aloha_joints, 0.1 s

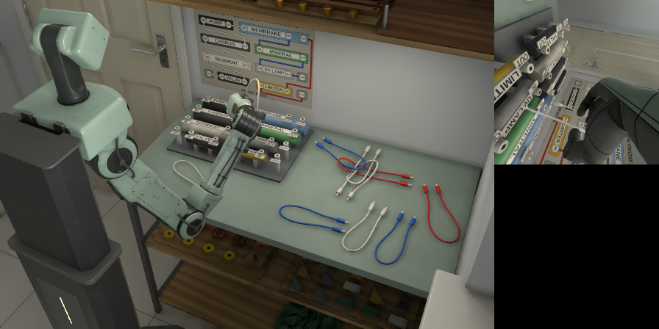R joints 20 20 116 48 -81 -103, 706 -53 188, 88 -12 -46, 16 99 5, 15, tips 22 32 128, 23 80 130, 8 52 89, -13 48 80. Torso joints 557. Base. Camera -627 -809 1249, 65 39 -65, 48 -88 -4
[0.345, 0.354, 2.027, 0.845, -1.410, -1.805, 0.13, 0.022, 0.032, 0.128, 0.023, 0.080, 0.130, 0.008, 0.052, 0.089, -0.013, 0.048, 0.080, 0.557, 0.000, 0.000, 0.000]

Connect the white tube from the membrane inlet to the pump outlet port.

[0.289, 0.320, 2.004, 0.805, -1.229, -1.825, 0.08, 0.023, 0.035, 0.128, 0.024, 0.077, 0.129, 0.007, 0.052, 0.088, -0.013, 0.048, 0.078, 0.557, 0.000, 0.000, 0.000]
